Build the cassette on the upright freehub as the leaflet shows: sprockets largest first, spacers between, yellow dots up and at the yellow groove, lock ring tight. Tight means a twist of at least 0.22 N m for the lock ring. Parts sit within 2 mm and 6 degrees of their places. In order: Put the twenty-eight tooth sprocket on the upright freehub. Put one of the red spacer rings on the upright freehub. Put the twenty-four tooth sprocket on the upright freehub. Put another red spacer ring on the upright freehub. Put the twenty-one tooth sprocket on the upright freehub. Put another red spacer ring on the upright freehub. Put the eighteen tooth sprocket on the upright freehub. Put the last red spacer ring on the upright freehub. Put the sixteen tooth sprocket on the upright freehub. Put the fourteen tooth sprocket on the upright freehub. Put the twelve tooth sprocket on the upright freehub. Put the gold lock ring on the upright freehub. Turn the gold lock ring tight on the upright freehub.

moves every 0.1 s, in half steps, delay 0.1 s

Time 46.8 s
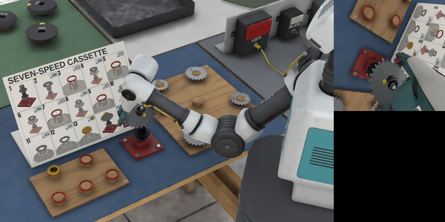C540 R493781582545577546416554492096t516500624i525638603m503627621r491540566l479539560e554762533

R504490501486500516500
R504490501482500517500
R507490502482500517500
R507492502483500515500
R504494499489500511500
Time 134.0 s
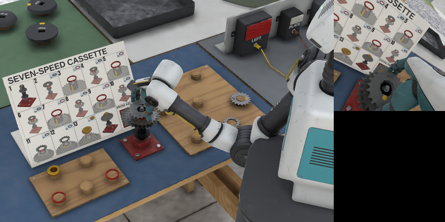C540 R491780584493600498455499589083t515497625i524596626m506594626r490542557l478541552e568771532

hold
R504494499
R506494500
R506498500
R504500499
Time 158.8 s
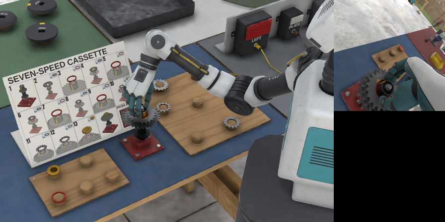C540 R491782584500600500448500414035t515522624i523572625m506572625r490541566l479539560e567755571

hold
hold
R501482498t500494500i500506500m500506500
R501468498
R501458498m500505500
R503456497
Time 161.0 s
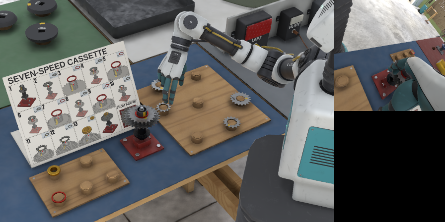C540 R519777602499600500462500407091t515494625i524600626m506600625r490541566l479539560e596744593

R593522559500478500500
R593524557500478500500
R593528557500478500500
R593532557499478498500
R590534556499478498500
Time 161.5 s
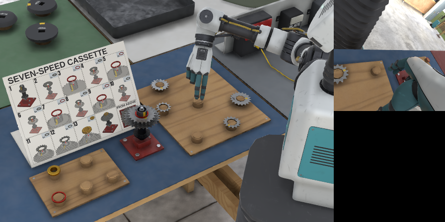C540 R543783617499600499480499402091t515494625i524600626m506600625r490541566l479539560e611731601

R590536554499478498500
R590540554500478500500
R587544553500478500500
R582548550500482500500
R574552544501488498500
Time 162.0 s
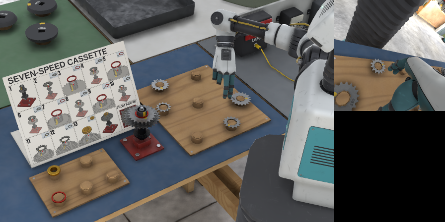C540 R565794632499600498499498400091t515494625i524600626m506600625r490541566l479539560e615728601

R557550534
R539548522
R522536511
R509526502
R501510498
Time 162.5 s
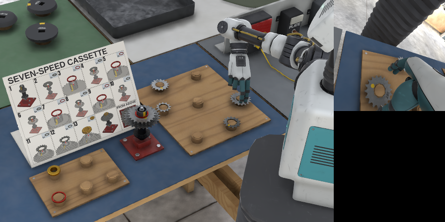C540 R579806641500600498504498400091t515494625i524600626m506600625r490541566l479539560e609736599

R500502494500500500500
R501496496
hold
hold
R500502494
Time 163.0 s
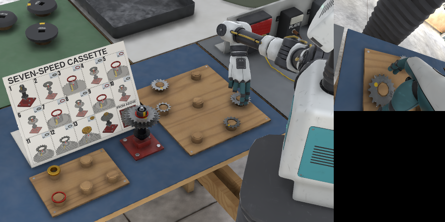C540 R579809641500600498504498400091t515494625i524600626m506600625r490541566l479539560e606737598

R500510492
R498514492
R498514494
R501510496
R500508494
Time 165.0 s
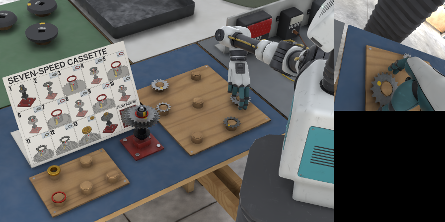C540 R579813640500600498504498400091t515494625i524600626m506600625r490541566l479539560e603739597

Rt500511500i500489500m500488500
hold
Rt500503500i500501500m500501500
Rt500502500i500501500m500501500r500500498l500500499
Rt500506501i500497500m500497500r500500497l500500497
Rt500506500
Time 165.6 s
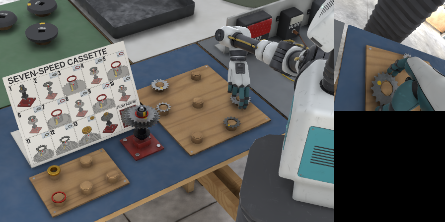C540 R579813640500600498504498400078t515501625i524594626m506594626r490541566l479539559e603739597

Rr500500497l501500497
Rt500505500r499500497
R501494496i500497500l500501498
R501490496t500506500r500500497l500501498
R500482494m500497499
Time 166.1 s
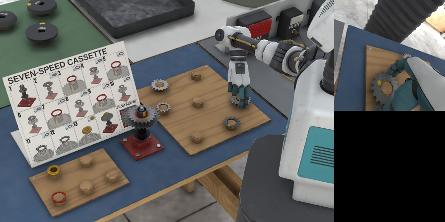C540 R579813640500600498504498400073t515503625i524591626m506591626r490541561l479540555e602739597

R500474494
R500476494r500501499l500501499
R503484495
hold
hold
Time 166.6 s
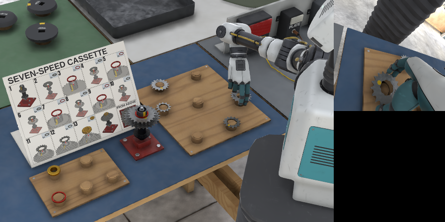C540 R579810640500600498505498400072t515504624i524591625m506591625r490541559l478541553e606738598

hold
R496478495
R492458492
R480436487502502499500
R463426479500508500500
R443420472500518500500
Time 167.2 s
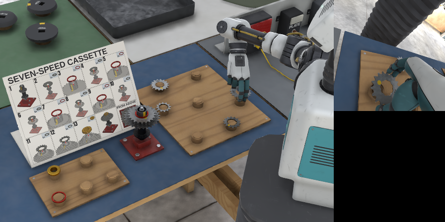C540 R577803640500600498504498400072t515504624i524591625m506591625r490541559l478541553e611734599

R424424467499528498500
R415432461499534498500
R407440457498536499500
R407448455498536499500
R404454452498536499500
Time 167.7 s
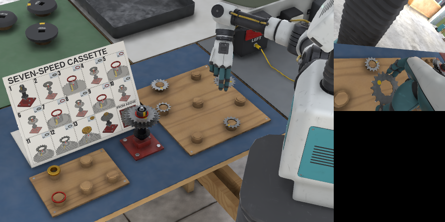C540 R559787632502600498482499402072t515504624i524591625m506591625r490541559l478541553e614726603

R404458452499536498500
R403462450499536498500
R404466446498536499500
R405468441498538499500
R409472440498536499500
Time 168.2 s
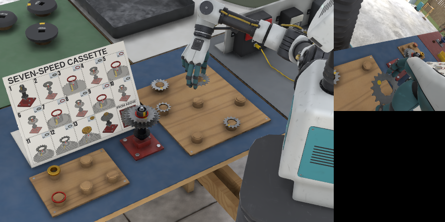C540 R534777620503600496452498412072t515504624i524591625m506591625r490541559l478541553e607731601

R408474436498536499500
R410478432498536499500
R414482429499536498500
R415488424499536498500t501506500i499497500m500497500
R418494423498532499500
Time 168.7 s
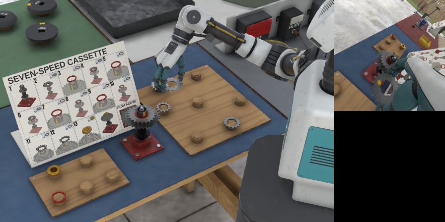C540 R512772605504600493427498431072t515504624i524591625m506591625r490541559l478541553e595743594

R425502423498524501500
R432510428500514500500
R448520440
R462528452500502500500
R480528474
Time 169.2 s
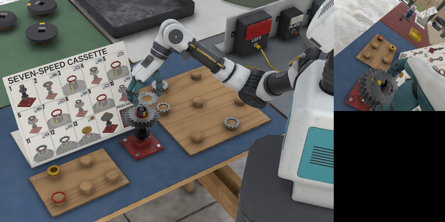C540 R493774587504600491416498445072t516504624i523591625m506591625r490541559l478541553e578756577

R492522488
R501512496
hold
hold
hold
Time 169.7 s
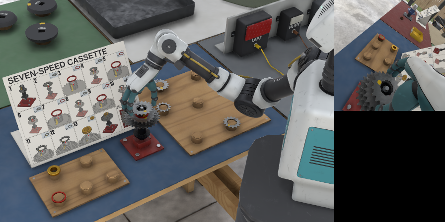C540 R490779584503600491416498446072t516504624i523591625m506591625r490541559l478541553e575758572

hold
hold
R502498499
hold
Rt499505500
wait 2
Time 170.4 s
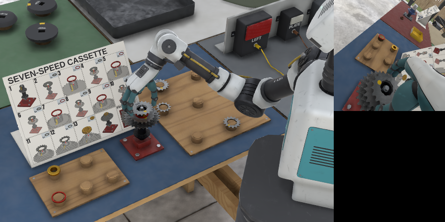C540 R490780584503600491416498446072t515503624i523591625m506591625r490541559l478541553e575758572

R502498499501500504500
R502498499502498506500
hold
R501496498
hold
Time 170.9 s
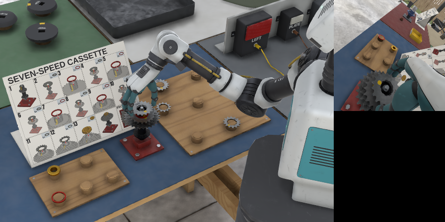C540 R491780584501600492417496445072t515503624i523591625m506591625r490541559l478541553e577759573

hold
R501498498
R501498498500502500500
R501498498
R501498498
hold
R503498497
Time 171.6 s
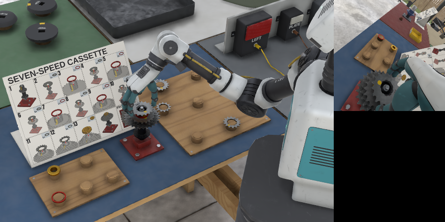C540 R490780584501600492416496446072t515503624i523591625m506591625r490541559l478541553e577759573

R503498495
hold
R501498496502500499500
R503498495502500501500
R503496495502500501500
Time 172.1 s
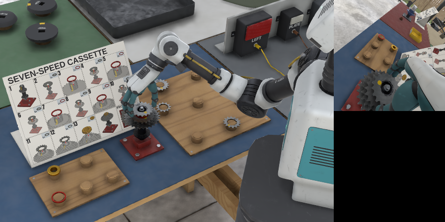C540 R491781584501600492416497446072t515503624i523591625m506591625r490541559l478541553e577759572

R501498496503500503500
R501498498505500503500
R503498497505500503500t501506500
R503496497505500503500
R501498496505500503500
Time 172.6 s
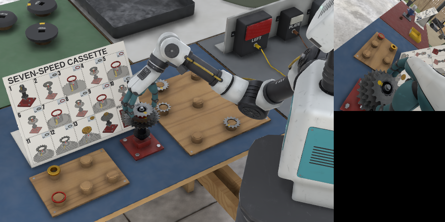C540 R491781584499600495416497446072t514503624i523591625m506591625r490541559l478541553e578760572

hold
hold
R501496498
hold
hold
R501502498502500501500
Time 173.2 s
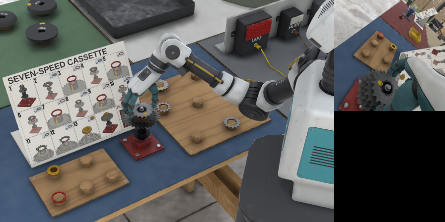C540 R491781584498600497416497446072t515504624i523591625m506591625r490541559l478541553e579761571

R501506498
R501508498
R501506498
hold
hold
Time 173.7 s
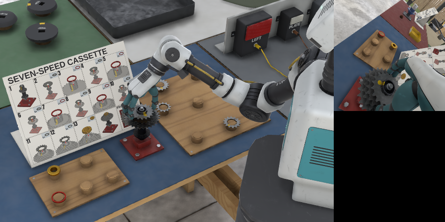C540 R491783584498600498416497446072t515504624i523591625m506591625r490541559l478541553e579761570

hold
Rt501503500i500499500m500499500
Rt500499500i500499500m500499500
Rt500498500i500502500m500502500
Rt500496500i500504500m500504500
Rt500494500i500506500m500506500r500500502l500500501
Rt500496500i500503500m500503500r500499504l500500503
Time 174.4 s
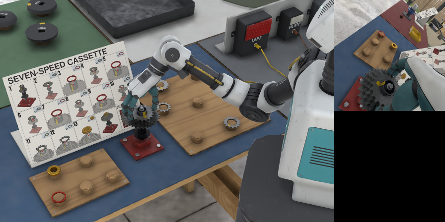C540 R491783584497600498416497446079t515500624i523594625m506594625r490541559l478541553e579762570

Rr500499505l500498505
Rr500499504
R501490498t500501500l501499503
R501476498r500500502
R499462498
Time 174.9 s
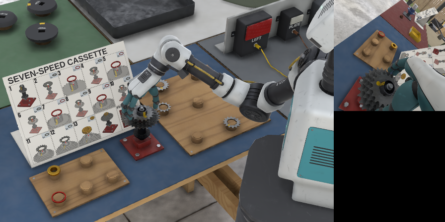C540 R491783584497600498416497446084t515497624i523596625m506596625r490540565l479539559e579761570

R501454498l500500501
R501456498
R501464498
R501478498
R501488498
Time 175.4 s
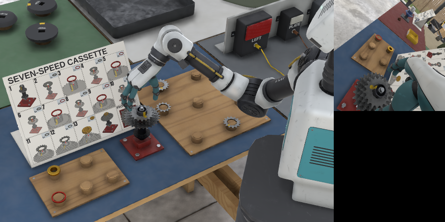C540 R491774584497600498416497446083t515498624i523596625m506596625r490540566l479539560e578759573

hold
hold
hold
B502502505
B508506519
B515511536
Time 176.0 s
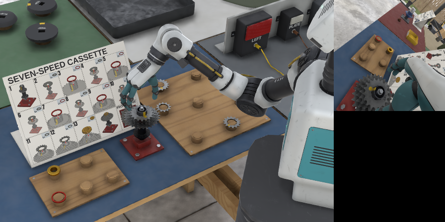C540 R489773583497600498417497445083t515498624i523596625m506596625r490540566l479539560e576759573

B518515545
B517515543
B512510529
hold
R516494506501500502500
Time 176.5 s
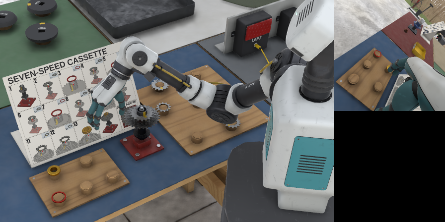C540 R465774562498600498425498434083t515498624i523596625m506596625r490540566l479539560e555759565

hold
hold
hold
hold
hold
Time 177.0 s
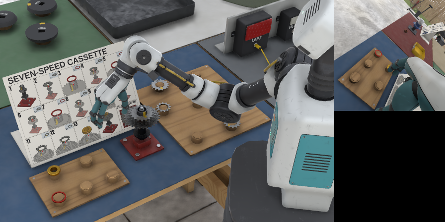C540 R468773563498600498425497434083t515498624i523596625m506596625r490540566l479539560e555759565

hold
hold
hold
R501496498
R495496491t500512500i500490500m500490500
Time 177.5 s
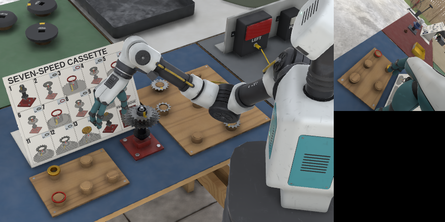C540 R468773564498600498425497434083t515498624i523596625m506596625r490540566l479539560e555759565

R485498477t500514500i500488500m500488500
R470500459500502500500t500507500i500489500m500489500
R454504438500506500500t500504500m500495500
R439510422502508499500t500504500i500499500m500499500
R432518413502510499500t500502500i500499500m500499500
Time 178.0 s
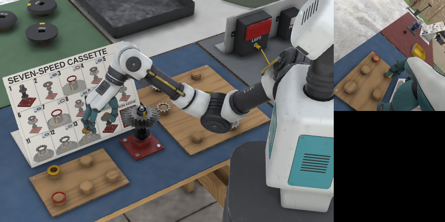C540 R460774555498600498423497436058t515510624i523583625m506583625r490540566l479539560e548760556

R429528408502514499500
R432538411502516499500
R435546414502514501500
R438558420501514502500
R442568425501514502500
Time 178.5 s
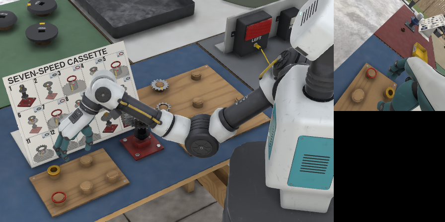C540 R443784533499600499417498445056t515511624i523582625m506582625r490540566l479539560e535759530

R448576433502514501500
R458578445502512501500
R471574462
R483562478501504502500
R493544490
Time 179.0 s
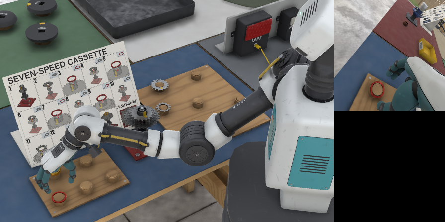C540 R432803520499600499412499452056t515511624i523582625m506582625r490540566l479539560e530755518

R499528496
R502512499
hold
hold
hold
R502506499
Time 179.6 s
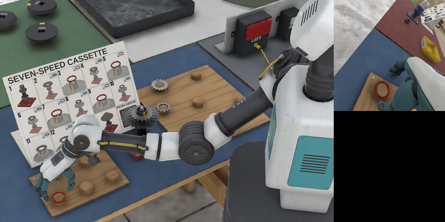C540 R431808519498600499412498453056t515511624i523582625m506582625r490540566l479539560e529754517

R502512499
R502516499
R501516498
R501514498
R503508497
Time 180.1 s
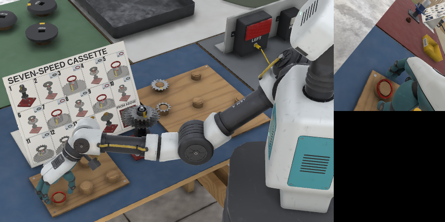C540 R431812519499600499412498453056t515511624i523582625m506582625r490540566l479539560e529754518

hold
hold
R501498498
hold
hold
Rt500512500i500488500m500488500
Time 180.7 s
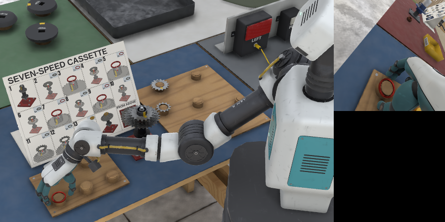C540 R431813519498600499412498453056t515511624i523582625m506582625r490540566l479539560e529754518

Rt500504500i500498500m500498500l500500499
Rt500505500i500498500m500498500r500500497l500500498
Rt500503500i500495500m500495500r499500500l500499500
Rt500503500i500495500m500495500r500500501l500500501
Rt500504500i500495500m500495500r500500502
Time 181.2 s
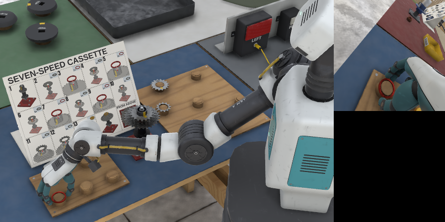C540 R431813519498600499412498453042t515519624i523576626m506576625r490540564l479539558e529754518

Rt500502500i500499500m500499500
Rt500505499i500498499m500498499r500500498l501500498
R501494498r500500497
R501490498t501506499i500496499m500497499r500500497l501500497
R501484498r500500497
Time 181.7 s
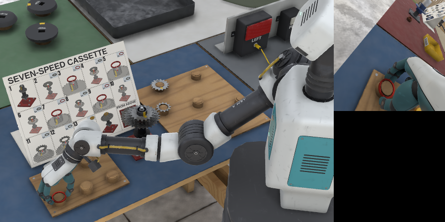C540 R431813519498600499412498453038t515520624i524573625m506573625r490540564l479539558e529754518

R502478499l500500498
R502478499t500505500r500501498l500501498
hold
hold
hold
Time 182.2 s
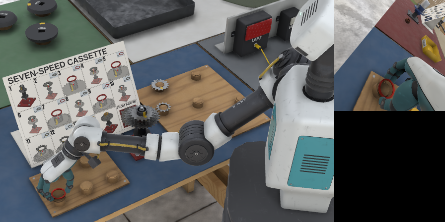C540 R431810519498600500412498453038t515519624i524572625m506572625r490541561l479540555e530755518

hold
R504480499
R508460500
R521438502500498500500
R538426508500496500500
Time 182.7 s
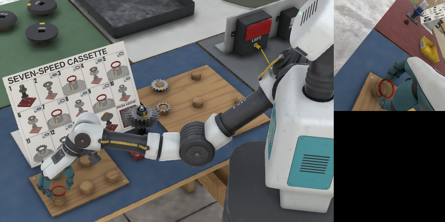C540 R432805519498600499412498453038t515519625i524572625m506572625r490541561l479540555e530755517

R559420517498492501500
R573424525498490499500
R584432533497488497500
R588440540499486496500
R590448546499486496500t501506499i499498500r499501499
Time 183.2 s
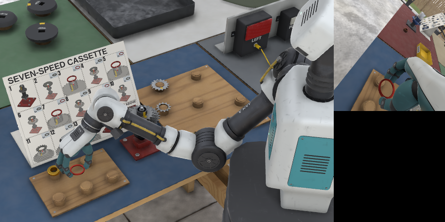C540 R448788525498600498415497447038t515519625i524572625m506572625r490541561l479540555e539763520

R591454550497486497500
R588460556497486497500
R586466563497486497500
R579470574497486497500
R574474581497486497500
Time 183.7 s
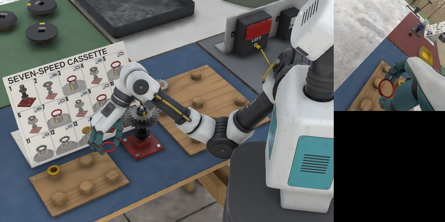C540 R470778539500600496422498437038t515520624i523573625m506572625r490542560l479540555e552769538

R566476588497486497500
R559482592497486497500
R550486598497486497500
R544492600497488497500
R536498598498492499500
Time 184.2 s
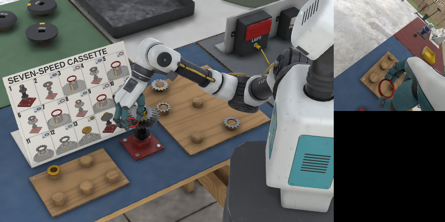C540 R485774562503600495430498428038t515520624i523573625m506572625r490542560l479540555e570757575

R528504592500494500500
R520510578
R512516559
R508520535
R504518515
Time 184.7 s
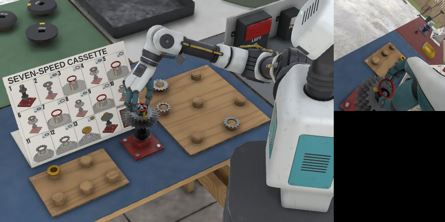C540 R490777582503600495433498426038t515520624i523573625m506572625r490542560l479540555e580742590

R502510506
R500502500
hold
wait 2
R501500498499500498500
R499502498
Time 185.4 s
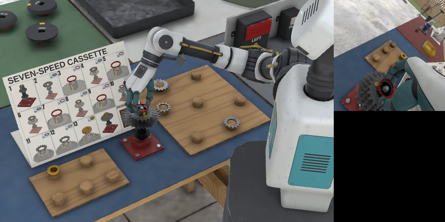C540 R491779584503600495433498426038t515520624i523573625m506572625r490542560l479540555e580742590

R499500498499500498500
hold
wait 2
R499498498
R499500498
hold
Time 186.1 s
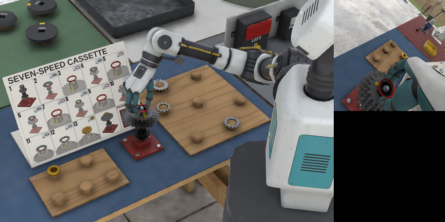C540 R490780584505600494433499426038t515520624i523573625m506572625r490542560l479540555e579743590

R501500498
hold
R503500497502500499500
R503500495502500501500
R503500495503500503500
